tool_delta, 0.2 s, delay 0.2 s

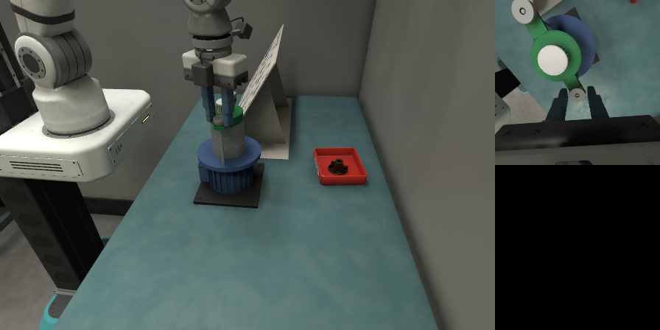R -64 276 561, 0 100 0, 85 0 -53, 31. Base. Camera 491, -2 57 82, 100 3 0

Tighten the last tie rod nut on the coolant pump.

R504498475500500495499 B500500500
